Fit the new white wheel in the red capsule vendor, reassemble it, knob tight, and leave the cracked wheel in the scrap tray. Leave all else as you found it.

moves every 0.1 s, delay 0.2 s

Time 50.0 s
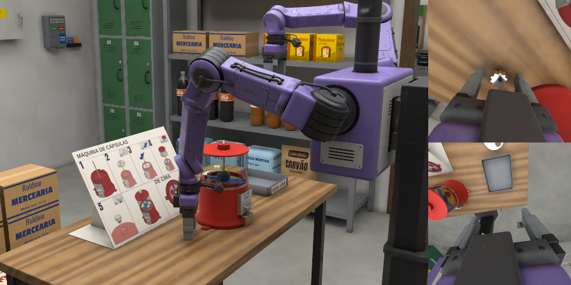C514 R553563713500600500554500584094e635508697 L480662609499600500505500600070e497535569

L499460500500507503500
L499448500500512504500
L499441500501515505500e516460474
L499439500501516506500e517462470
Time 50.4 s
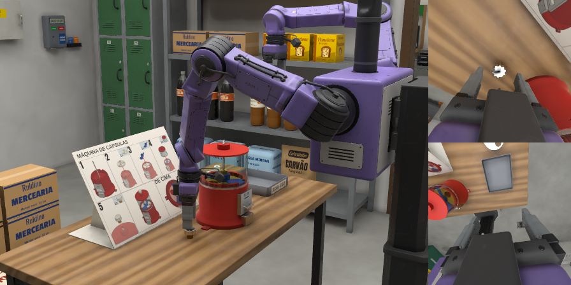C514 R553563713500600500554500584094e635508697 L480652609497600500509500600070e499529566

L499438500501516506500e518465467
L499438501501516506500e519468466
L499438502501516506500e520473465
L502439506502517506500
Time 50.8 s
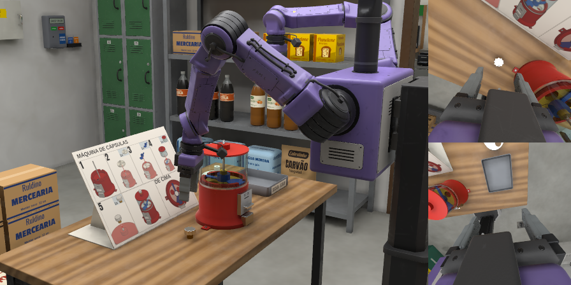C514 R553563713500600500554500584094e635508697 L479627609489599504531500595070e507512553

L506441512503518506500
L513446521503519506500
L520453531503519506500
L527463540503518506500e511491503
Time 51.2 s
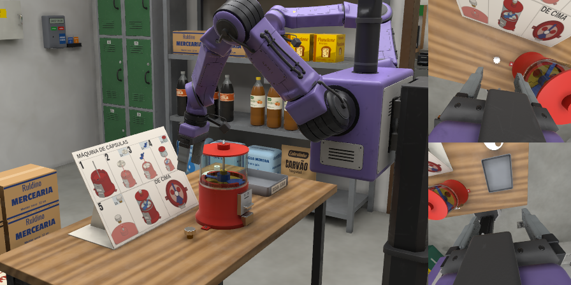C514 R553563713500600500554500584094e635508697 L481606613483598510550500586070e514504543

L531473546504518505500e507494513
L533481550504517505500e506495520
L534486551505516504500e507496527
L534493548505515504500e506499528
